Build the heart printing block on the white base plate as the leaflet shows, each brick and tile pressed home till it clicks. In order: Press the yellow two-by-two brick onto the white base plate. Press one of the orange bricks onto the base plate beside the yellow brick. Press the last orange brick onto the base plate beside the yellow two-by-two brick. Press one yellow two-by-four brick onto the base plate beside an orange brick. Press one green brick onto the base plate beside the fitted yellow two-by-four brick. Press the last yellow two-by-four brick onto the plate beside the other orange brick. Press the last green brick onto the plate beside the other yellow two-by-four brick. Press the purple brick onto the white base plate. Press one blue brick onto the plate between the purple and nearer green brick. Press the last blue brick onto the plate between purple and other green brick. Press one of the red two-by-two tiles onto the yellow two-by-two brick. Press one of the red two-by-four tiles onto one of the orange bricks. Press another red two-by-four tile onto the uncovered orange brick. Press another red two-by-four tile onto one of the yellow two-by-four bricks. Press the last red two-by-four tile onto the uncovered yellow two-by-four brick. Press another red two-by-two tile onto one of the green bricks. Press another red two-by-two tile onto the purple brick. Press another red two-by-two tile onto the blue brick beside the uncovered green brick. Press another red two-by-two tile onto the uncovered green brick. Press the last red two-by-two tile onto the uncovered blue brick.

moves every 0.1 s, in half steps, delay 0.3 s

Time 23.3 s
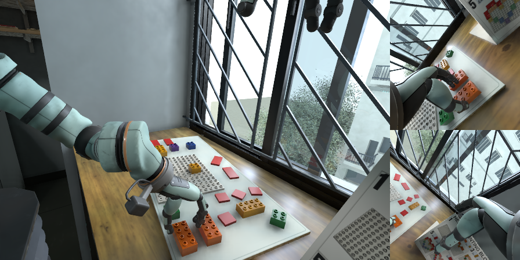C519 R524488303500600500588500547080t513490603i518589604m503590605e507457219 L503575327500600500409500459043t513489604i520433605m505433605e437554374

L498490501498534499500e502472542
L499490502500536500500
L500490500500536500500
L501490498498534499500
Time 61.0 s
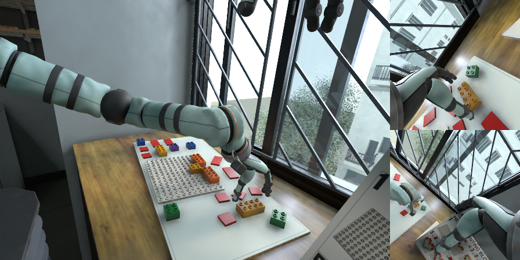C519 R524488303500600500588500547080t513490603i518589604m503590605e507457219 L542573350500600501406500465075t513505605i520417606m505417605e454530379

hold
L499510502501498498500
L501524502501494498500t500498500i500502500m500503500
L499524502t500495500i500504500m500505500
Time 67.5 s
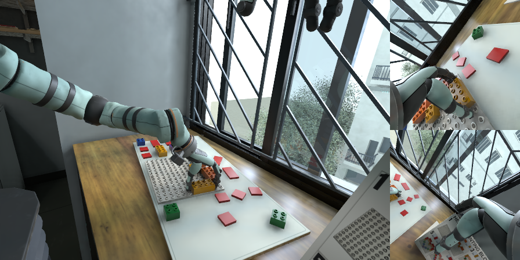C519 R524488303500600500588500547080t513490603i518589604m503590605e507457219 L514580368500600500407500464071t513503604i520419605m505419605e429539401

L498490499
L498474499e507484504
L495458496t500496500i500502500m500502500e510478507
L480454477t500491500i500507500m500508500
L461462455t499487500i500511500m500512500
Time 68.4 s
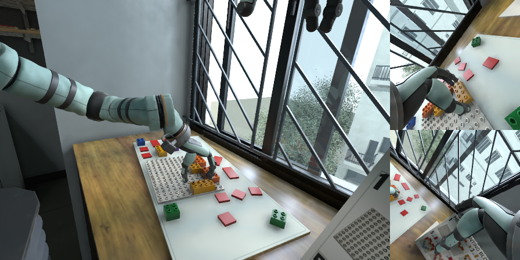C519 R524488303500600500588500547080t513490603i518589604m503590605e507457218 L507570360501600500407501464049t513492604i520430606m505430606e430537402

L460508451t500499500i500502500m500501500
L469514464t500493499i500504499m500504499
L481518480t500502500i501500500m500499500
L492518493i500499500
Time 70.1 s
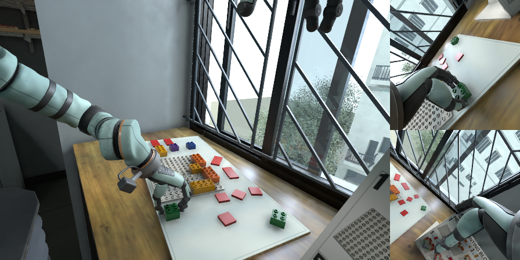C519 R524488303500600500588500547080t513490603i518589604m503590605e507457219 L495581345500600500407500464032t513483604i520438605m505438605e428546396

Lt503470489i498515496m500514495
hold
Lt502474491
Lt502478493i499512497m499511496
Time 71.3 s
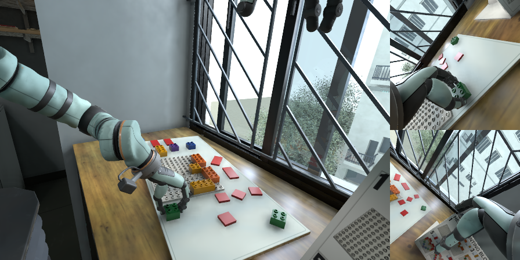C519 R524488303500600500588500547080t513490603i518589604m503590605e507457219 L495580345500600500407500464028t513481604i520441605m505440605e428546396

L508456552500502500500t503469488i498515495m500515494
L511472576500504500500t504468487i498517495m499516494
L514488587t504467486i498518494m499517493
L514500586502502501500
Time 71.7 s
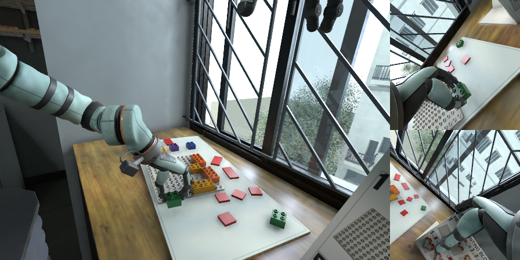C519 R524488303500600500588500547080t513490603i518589604m503590605e507457219 L496572350500600500407500464026t513480604i520441605m506441605e428541401

L512506574
L506518550501502498500
L503530526
L501530511500502500500
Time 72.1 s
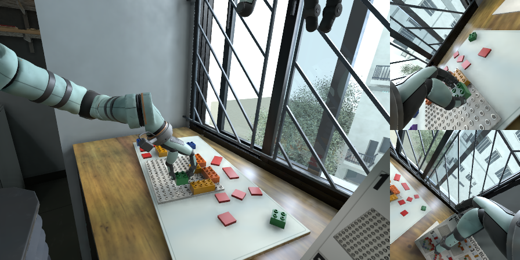C519 R524488304500600500588500547080t513490603i518589604m503590605e507457218 L499571367500600500406500466025t513479604i521441605m506441605e421537407

L499522502
L498510499
L496502499
hold
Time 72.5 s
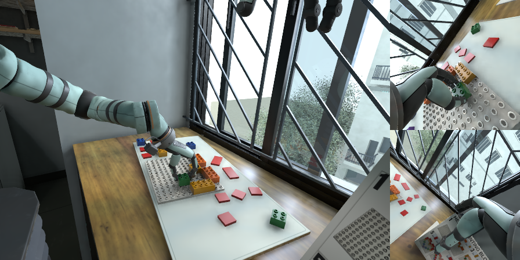C519 R524488303500600500588500547080t513490603i518589604m503590605e507457218 L500577372500600500405500468025t513479604i521441605m506441605e417537409

hold
hold
L497500497500494500500
L495500494500488500500
L496500493
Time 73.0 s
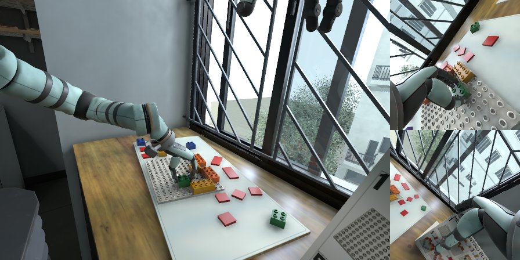C519 R524488303500600500588500547080t513490603i518589604m503590605e507457219 L500578372500600500405500468025t513479604i521441605m506441605e416538409

L496502493
L495504494
L497506497
L497512497
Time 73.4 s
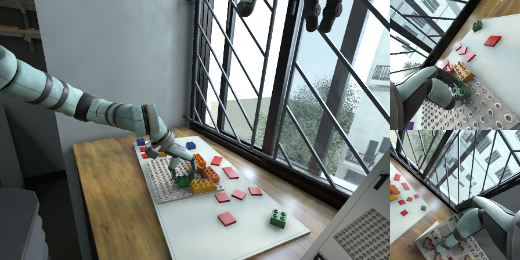C519 R524488303500600500588500547080t513490603i518589604m503590605e507457219 L499578372500600500407500463025t513479604i521441605m506441605e417539408

L498514499
L498514499
L496516499
hold
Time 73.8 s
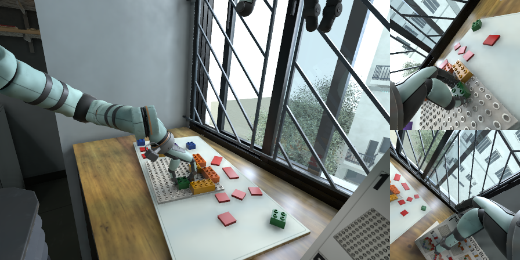C519 R524487303500600500588500547080t513490603i518589604m503590605e507457219 L499579372500600501407501463025t513479604i521442605m506441605e417540407

hold
hold
hold
L497504497t502474491i498513497m499512496
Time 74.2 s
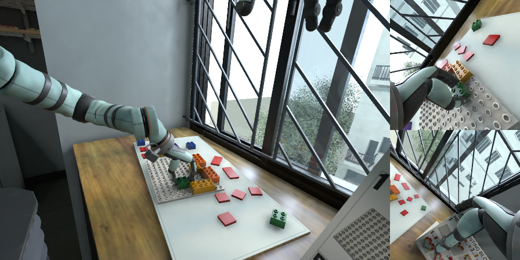C519 R524488303500600500588500547080t513490603i518589604m503590605e508457219 L499580372501600500407501463025t513479604i521442605m506441604e417540407

L497496497t501491498i499505499m500504499
L498496499t500501500i500499500m501500500
Lt500501500m500499500
L497496497t500501500i500498500m500498500
L497490497i500499500m500499500
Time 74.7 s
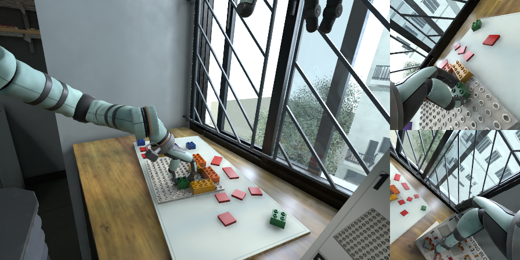C519 R524488304500600500588500547080t513490603i518589604m503590605e508457219 L499579371500600500407500463026t513480604i520441605m505441605e417540407

L498472499t500503500i500496500m500497500e508482507
L496454505t500508500i500492500m500492500
L482454532t500507500i500493500m500493500
L469466564500498500500t500504500i500498500m500498500
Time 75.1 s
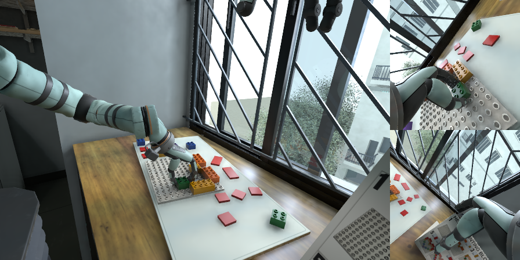C519 R524488303500600500588500547080t513490603i518589604m503590605e507457218 L499579371500600500407500463031t513482604i520439605m506438605e417540408

L461480584
L458492592
L458496592
L456498591500498500500
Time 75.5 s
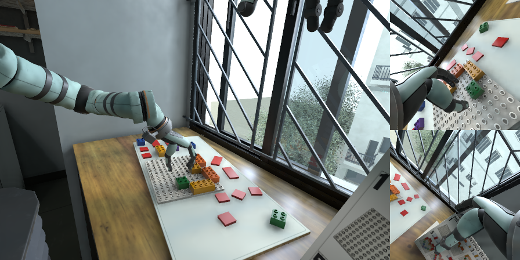C519 R524488303500600500588500547080t513490603i518589604m503590605e507457218 L495570381500600500408500462044t513489604i521432605m506432605e408531415

L456498591
L458496592
L461498584
L465500577
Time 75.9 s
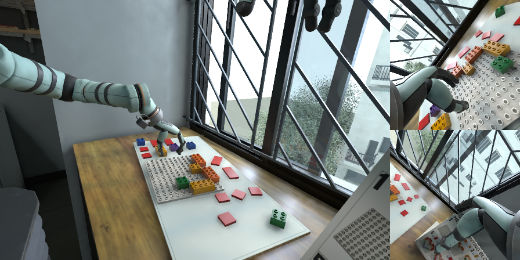C519 R524488304500600500588500547080t513490603i518589604m503590605e507457218 L486570402500600500408500461043t513489604i521433605m506433605e392522420

L471506562502498501500
L478512548
R499498498 L486518527
L493518508
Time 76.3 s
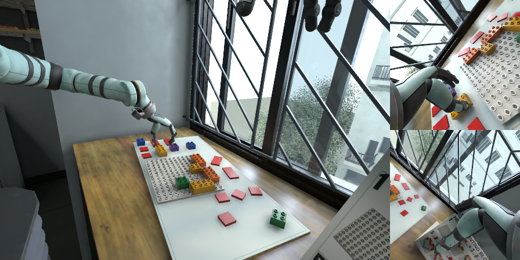C519 R524487304500600500588500547080t513490603i518589604m503590605e507457218 L479570418500600500408500461043t513489604i521433605m506433605e383516422

L498512499
L499504498
hold
hold
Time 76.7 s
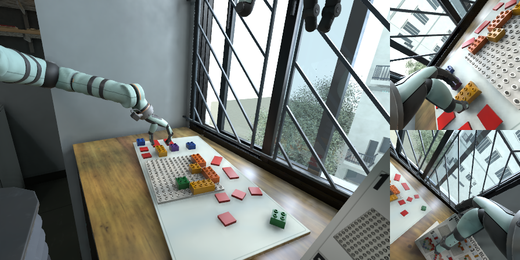C519 R524488304500600500588500547080t513490603i518589604m503590605e507457219 L475574426500600500408500461043t513489604i521433605m506433605e381516421

hold
hold
hold
L502496494
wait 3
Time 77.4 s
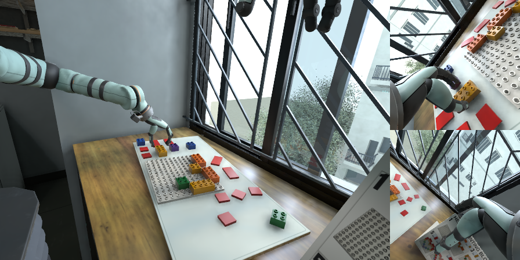C519 R524488304500600500588500547080t513490603i518589604m503590605e507457219 L475575426500600500408500460043t513489604i521433605m506433605e381517421

L501510498
L505524497t500496500i499503500m500503500
L502524499t500494500i499505500m500505500
L501518498i500505500
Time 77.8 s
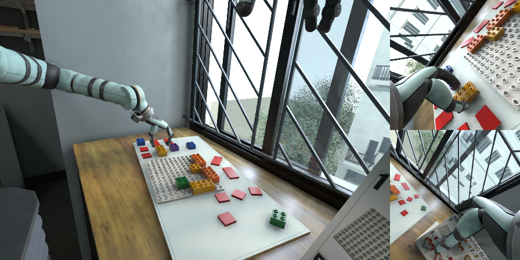C519 R524488304500600500588500547080t513490603i518589604m503590605e507457219 L476575425500600500408500460043t513489604i521433605m506433605e381517421

L499508498t500495500i500505500m500505500
Li500501500m500501500
Lt501486497i499506499m499506498
Lt500498500i500501500m500501500
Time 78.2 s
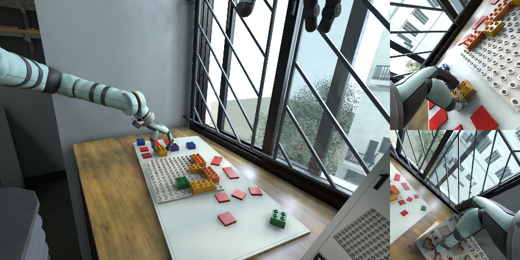C519 R524488304500600500588500547080t513490603i518589604m503590605e507457219 L477581425500600500408500461033t513484605i520438605m506438605e382521420

Lt501490498i500507499m500506499
Lt501481495i499511498m500510497
Lt501480494
Lt501483495
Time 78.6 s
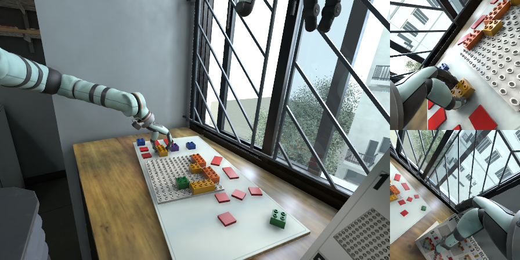C519 R524488304500600500588500547080t513490603i518589604m503590605e507457219 L476581425500600501408500460029t513481604i520439605m505439605e382521420

Lt501488497i499507498m499506498
Lt501492498i500505499m499505499
Lt501494499i500504499m500504499
Lt501495499i500503499m500503499
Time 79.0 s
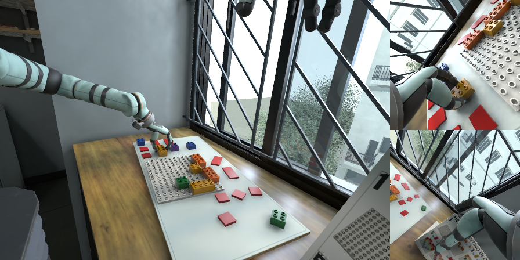C519 R524488304500600500588500547080t513490603i518589604m503590605e507457219 L476581425500600500408500460026t513480604i520441605m506441605e382521420

L499492498i500502500m500502500
L499474498t500495499
L501456498500502500500t500491498i499504499m500504499
L501458498500516500500t501480495i499510498m500510497
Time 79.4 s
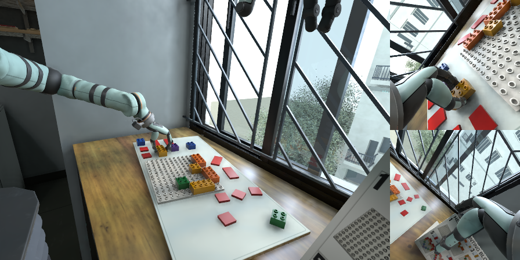C519 R524488304500600500588500547080t513490603i518589604m503590605e507457219 L476581425500600500408500460028t513481604i520441605m506441605e382521420

L501472496500530500500t503470489i498516495m499515494
L506480495500534500500t504467486i498518494m499517493
L510484493498536499500t504467486m499517493
L514488489498536499500t504467486
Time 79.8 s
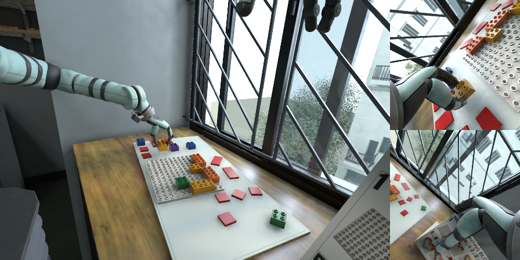C519 R524488304500600500588500547080t513490603i518589604m503590605e507457219 L477574425500600501405500468026t513480604i520441605m506441605e381515422

L516490488500536500500
L516492488500536500500
L514492487500536500500
L514494487500536500500
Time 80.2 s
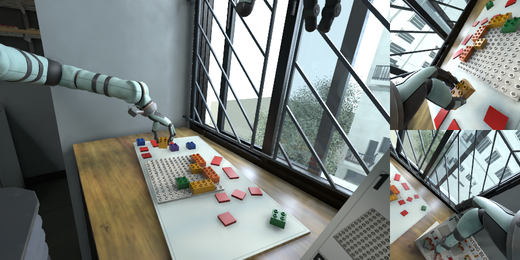C519 R524488304500600500588500547080t513490603i518589604m503590605e507457219 L479571423500600500400500495025t513479604i520441605m506441605e384514422

L516496488500536500500
L516496488500536500500
L516496488500536500500
L516496488500536500500
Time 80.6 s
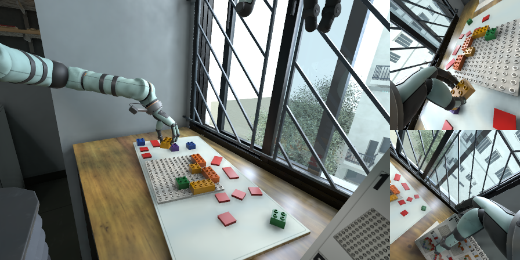C519 R524488304500600500588500547080t513490603i518589604m503590605e507457219 L483570421500600500402500520025t513479604i520441605m506441605e388516422

L514496487501536498500
L514498487500534500500
L516498488500534500500
L516498488500536500500
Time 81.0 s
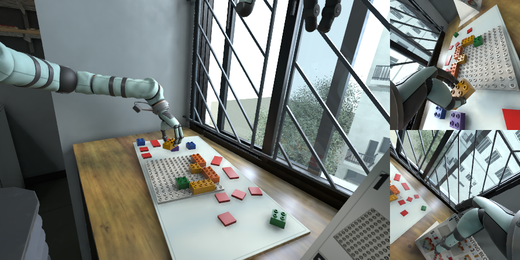C519 R524488304500600500588500547080t513490603i518589604m503590605e507457219 L487570419500600500411500546025t513479604i520441605m506441605e395520421

L514500487502536501500
L514500487502536501500
L516500488500536500500
L514504487500534500500
